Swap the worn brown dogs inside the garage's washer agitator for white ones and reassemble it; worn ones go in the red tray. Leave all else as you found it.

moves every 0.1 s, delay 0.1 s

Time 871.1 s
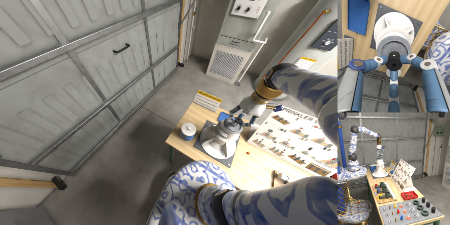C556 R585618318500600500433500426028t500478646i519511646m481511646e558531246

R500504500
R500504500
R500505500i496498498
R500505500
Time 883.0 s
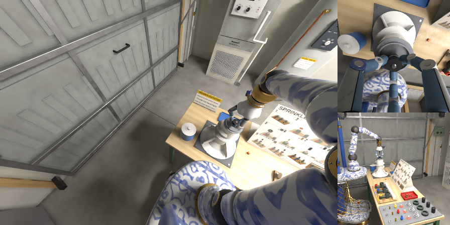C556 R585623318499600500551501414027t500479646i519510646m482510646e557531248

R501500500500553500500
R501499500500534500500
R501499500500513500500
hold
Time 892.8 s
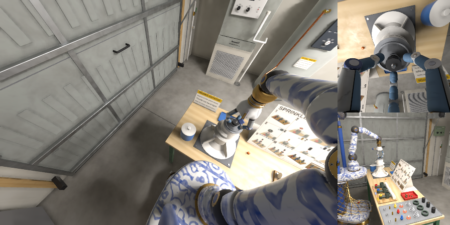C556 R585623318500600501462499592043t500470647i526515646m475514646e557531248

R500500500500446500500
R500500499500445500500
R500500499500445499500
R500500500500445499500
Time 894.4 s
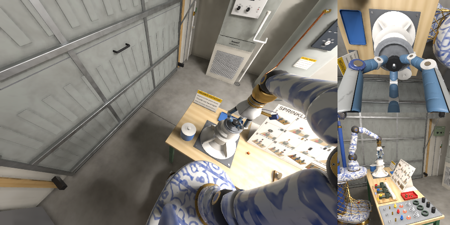C556 R585623318500600500405500468027t500478645i520510646m481511646e557531248

R500499499500556500500t500510496i487494493m514493493
R500499499500556500500
R500499499500557500500
R500499500500557500500
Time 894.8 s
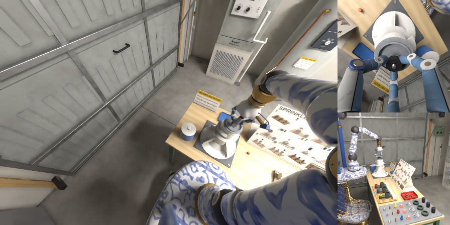C556 R585623318500600500411500546027t500479645i519510645m481510646e557531248

R500499500500556500500
R499499500500556500500
R499499500500556500500
R499499500500556500500
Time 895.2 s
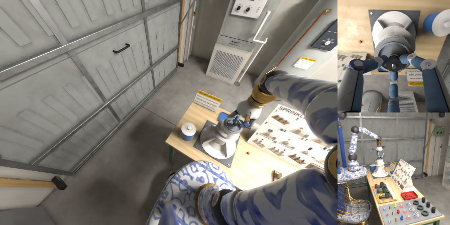C556 R585623318500600500471500596027t500479645i520510645m482510645e556531249

R500499500500556500500
R500499500500557500500
R500499500501556500500
R500499500501556500500
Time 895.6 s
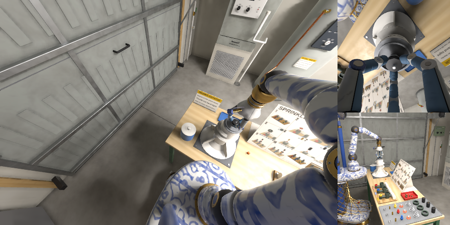C556 R585623318500600500549500587027t500479645i520510645m482510645e556531249

R500499501500556500500
R500499501500556500500
R500499501500556500500
R500499501501556500500
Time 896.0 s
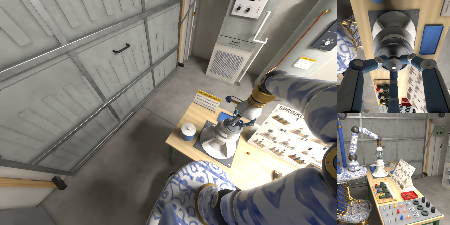C556 R585623318500600500594500535027t500479645i519510645m482510645e556531249

R500499501501556500500
R500499501500557500500
R501499501500557500500
R501499500500556500500
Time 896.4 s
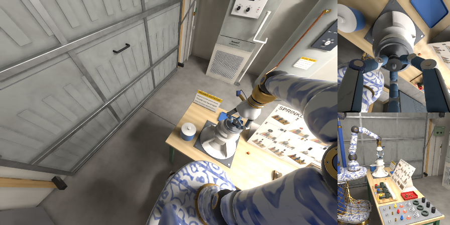C556 R585623318499600500590501457027t500479645i519510645m482510645e556531249

R501499500500556499500
R501499500500556500500
R501499500500556500500
R501499500500552500500i487495494m513492493
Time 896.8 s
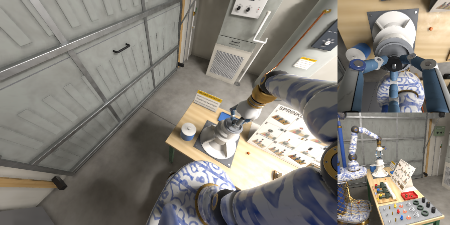C556 R585623318499600500523500403027t500479645i519510645m482510645e556531249

R501499500500535499500
hold
hold
hold
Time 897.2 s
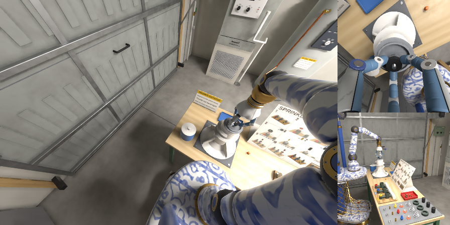C556 R585623318500600500492500400027t500479645i519511645m481510645e556531249

Rt500505498i494497498m507496497
R501499499500498500500t500499500i500499500m501500500
R501499499500493500500i501500500m499500500
R501499500500485500500t500498500i501501500m499501500
R500500500500469500500t500498500i502501500m499501500
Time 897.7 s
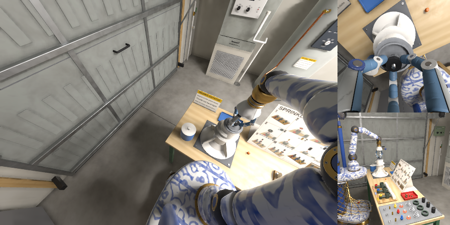C556 R585623318500600501502501400031t500477646i520512645m478510646e556531249

R500500500499454500500t500498500i503502500m499502500
R500500500500447500500t500497500i504502500m498503499
R500500500500446500500t500497500
R500500499500446500500t500497500m497503500
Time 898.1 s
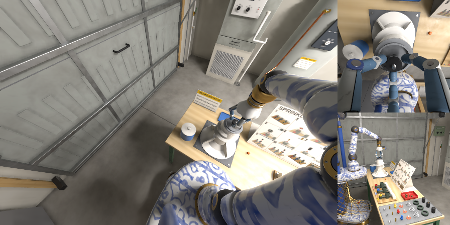C556 R585623318500600500566500425037t500474646i524514646m477512646e556531249

R500500500500445500500t500497501i502501501
R500500500500445500500
R500499500500446500500m499501501
R500499500500446500500t500499500
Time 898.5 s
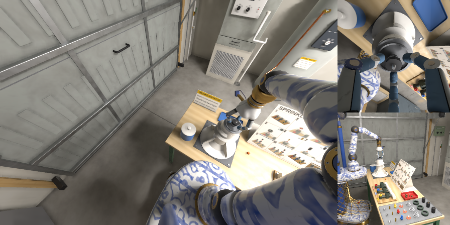C556 R585623318500600500600500493042t500471647i525515646m475514646e556531249

R500500500500446500500
R500500500500446500500
R501500500500446500500
R501500500499446500500
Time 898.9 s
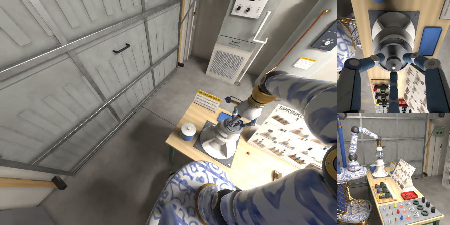C556 R585623318500600501582500557043t500470647i525515646m474515647e556531249

R500500500499446500500
R500500500500445500500
R500499500500446500500
R500499500500446500500
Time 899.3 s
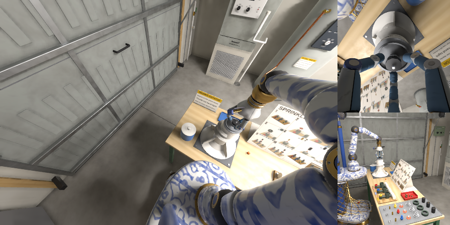C556 R585623318500600500509500600043t500470647i525515646m474515647e556531249

R500500500500446500500
R500500499500445500500
R500500500500446500500
R500500500500446500500
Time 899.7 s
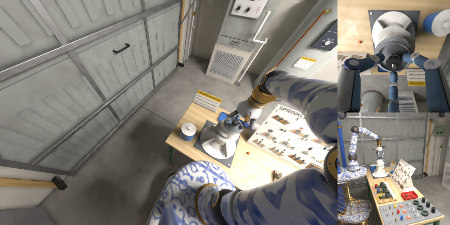C556 R585623318500600500437500577043t500470647i525515646m474515647e557531249

R500500500500446500500
R500500500500445500500
R500499500500445500500
R500500500500445500500
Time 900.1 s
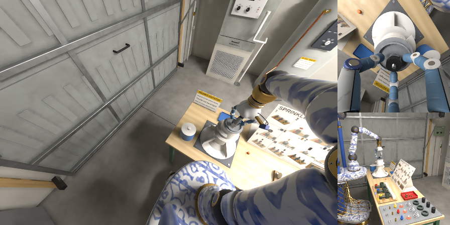C556 R585623318499600500401499510043t500470647i525515646m474515647e557531249

R500500500500446500500t500503500i498499500m503499500
R500500500500446500500t500508500i493496500m508496500
R500499500500450500500t500512500i490494500m511494500
R500499500501465500500t500511500i490494500m510494500
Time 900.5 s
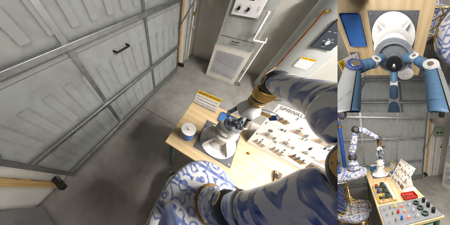C556 R585623318500600500421499439031t500477647i521512647m480512647e557531249

R500500500501482500500t500504498i495497497m505497497
R500500499500493500500t500509494i487492492m515492491
R500501499500501500500t500516490i479487486m523488485
R500500500500521500500t500512494i485490491m518492490
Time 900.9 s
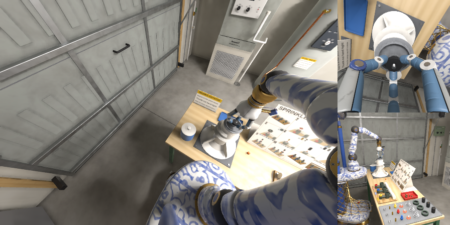C556 R585624318499600500431500428026t500479646i518511646m481510646e557531248

R500499500500541500500i486491492m517493492
R500499500500551500500m516493492
R500499499500553500500t500513494i482491490m518491490
R500499499500554500500t500515493i480489489m519489489
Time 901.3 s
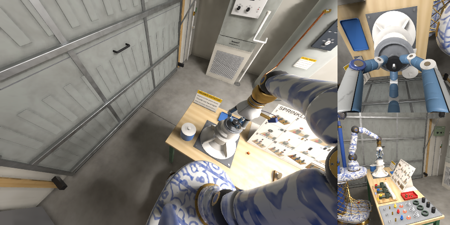C556 R585624318500600501401500484026t500479646i519510646m482511646e557531248

R500499499499554500500t500517492i478488487m522488487
R500499499500554500500
R500499500500553500500
R500499499500554500500
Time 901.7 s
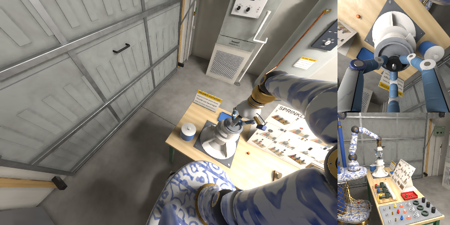C556 R585624318500600500413500550026t500479646i519510646m482510646e557531248

R500499500500553500500
R499499500500554500500
R499499500500554500500
R499499500500554500500
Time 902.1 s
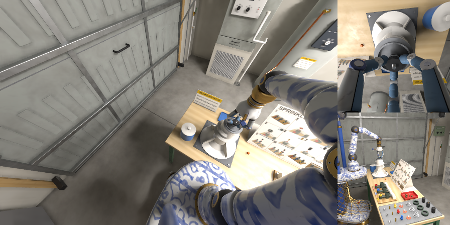C556 R585624318500600500481500598026t500479646i519510646m482510646e556531249

R499499500500553500500
R500499500500554500500
R500499500501554500500
R500499500501553500500
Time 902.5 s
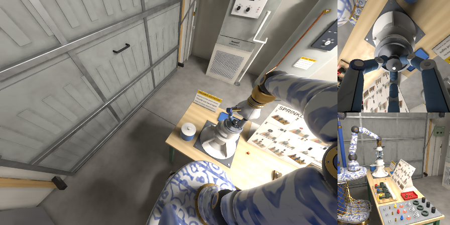C556 R585624318500600500546500589026t500479646i519510646m482510646e556531249

R500499501500550500500
R500499501500532500500
R500499501500513500500
Ri477489488
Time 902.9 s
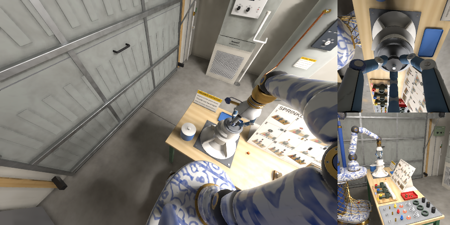C556 R585624318500600500587500549026t500479646i519510646m482510646e556531249

hold
R500499501500501500500
R500499501500509500500
R500499501500517500500
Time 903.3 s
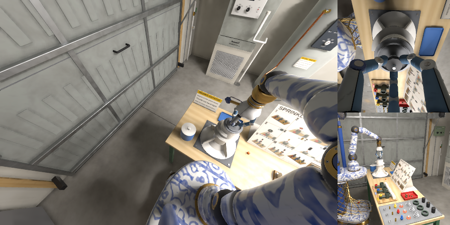C556 R585624318499600500588501547026t500479646i519510646m482510646e556531249

R500499501501522500500
R500499501501523500500
R500499501500523500500
R500499501500523500500
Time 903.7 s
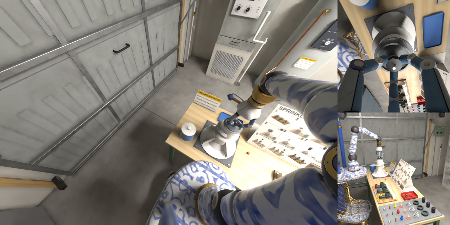C556 R585624318499600500599501514026t500479646i519510646m482511646e556531249

R501499501500523500500
R501499501500523500500
R501499501500524500500i476490487m521488488
R501499501500524499500
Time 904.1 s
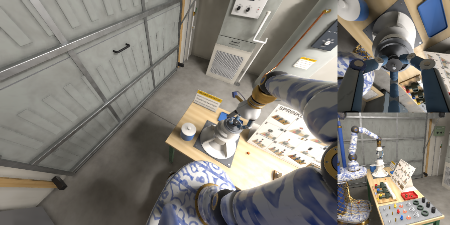C556 R585624318499600500598501481026t500479646i520509646m483511646e556531249

R501499501500523499500
R501499501500523500500
R501499501500524500500i475491487m519486488
R501499501500523500500
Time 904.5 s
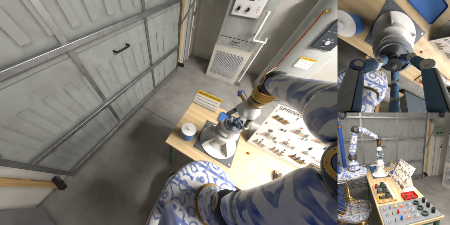C556 R585624318500600500587500450026t500479646i520507646m484514646e556531249

R501499500500517500500i474495487m518483487
R501499500500512500500i474497487m517481487
R501499500500509500500
R501499499500508500500i474500487m516478487
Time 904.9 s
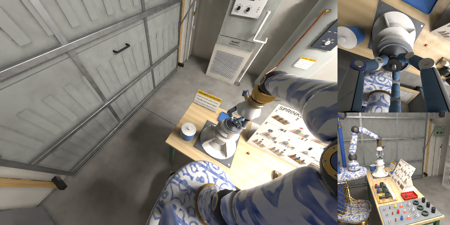C556 R585624318500600500576500435025t500480645i520505645m485515646e556531249

R500499499500508500500
R500499499500509500500t501516492i473501488m516477487
R500499499500509500500
R500499499500508500500t501516492i473503488m515476487
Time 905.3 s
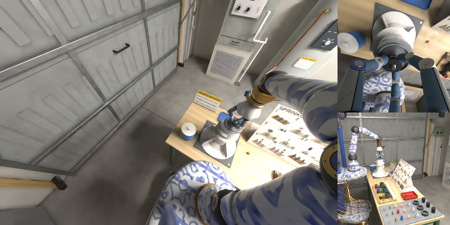C556 R585624318499600500569500427025t500480645i520505645m484515646e556531249

R500499499500508500500
R500499499500508500500t501516492i472504487m514475486
R500499499500509499500
R500499499500509499500
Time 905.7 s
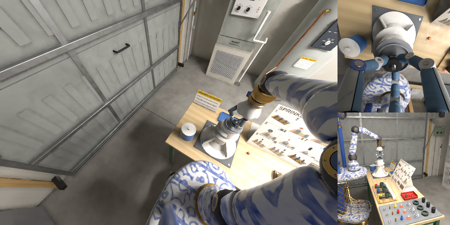C556 R585624318500600500559500420025t500480645i519506645m483514646e556531249

R500500499500498500500t501516492i472505487m514474486
hold
hold
hold
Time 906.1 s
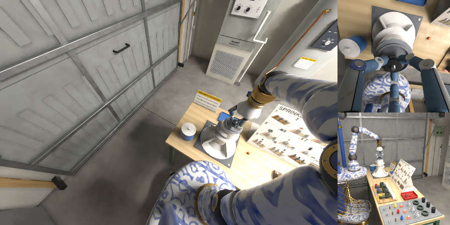C556 R585624318500600500561500421025t500480645i518508645m481512646e556531249

hold
R500500500500500500500
hold
Rt501516492i474503488m517475485
hold
Rt501513494i479500491m516480488
Rt500505498i493499497m506493497
Rt500499500i500501500m500501500
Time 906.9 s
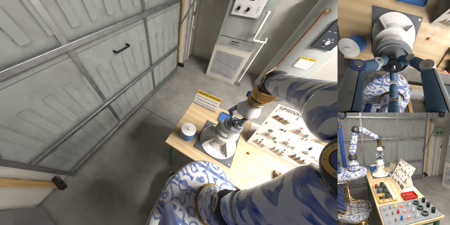C556 R585624319500600500562500422025t500480645i517508645m480512646e556531250

Rt500499500i501501500m499501500
Rt500498500i501502500m498500500
Rt500498500i501502500m498500500
Rt500495500i504504500m495501500
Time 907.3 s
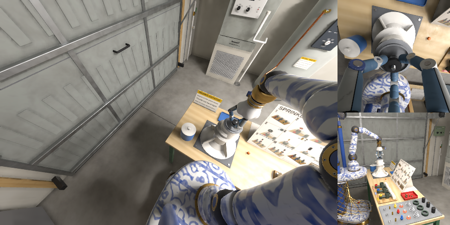C556 R585624319500600500561500421031t500477646i520509645m479513647e556531250

Rt500494501i506506501
Ri505505501
hold
R500498500t500498500
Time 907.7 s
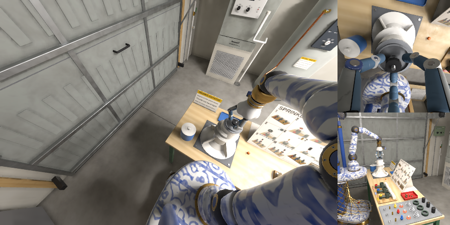C556 R585624319500600500561500421042t500471646i525514646m474515647e556531250

R500490499500501500500
R500481499t500502500i499500500m502499500
R507477497t500504500i496498500m504498500
R517478496
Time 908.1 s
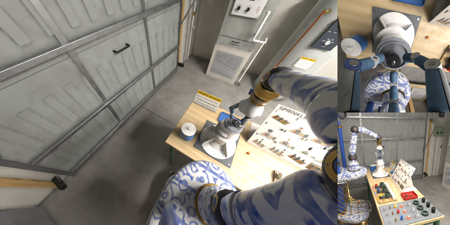C556 R586618318500600500561500420040t500472646i525514646m476514647e555531247

R533482491t500505500m504498500
R546490487499499500500t500504500i497498500m504498500
R550504484t500504500i497498500m504498500
R549519483500499500500t500501500i500500501m501499500
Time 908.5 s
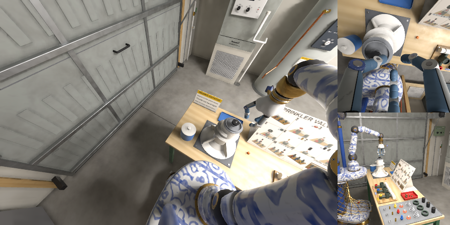C556 R603614313499600500561500421030t500477646i521512646m480512647e559531249

R542532483500499499500t500505498i494497498m506496497
R537542483500498499500t500501500i499500500m501499500
R530548485t500504499i494497498m506497498
R524551486t500509496i487493494m513493494
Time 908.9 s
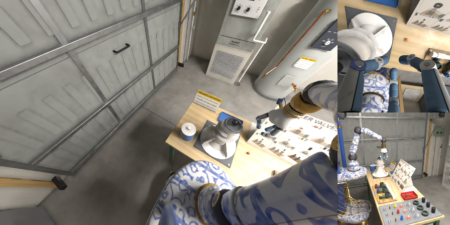C556 R617627307499600500563500422024t500480646i518511646m483510645e564533253

R519554488500499499500t500499501i501500501m499501501
R516555488
R514556488500499500500
R512556488501499500500
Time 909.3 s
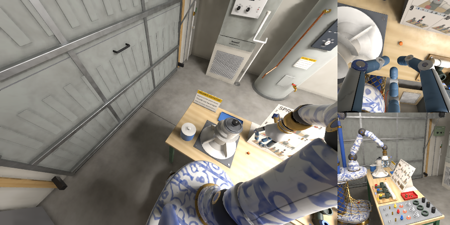C556 R626652302499600499564500423023t500480646i517510646m484510646e577539263

R511555489501498499500
R511554490
R508548493m499500500
R504539497500499500500
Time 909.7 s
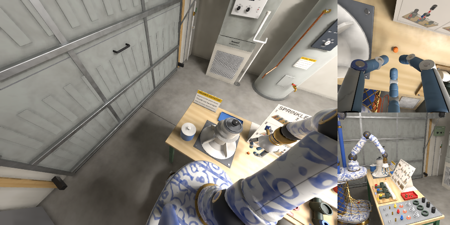C556 R630674298500600500565500424025t500479647i518510647m482510646e588548270

R501523499
hold
hold
hold
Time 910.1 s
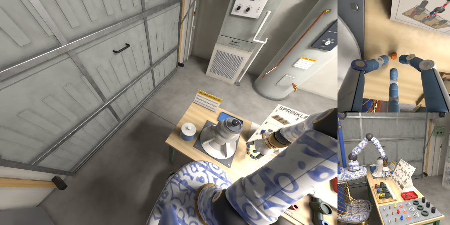C556 R631680298500600500566500424025t500479647i518510647m482510646e592552273

R501507502
R501514503
R501517503501499500500
R501514501
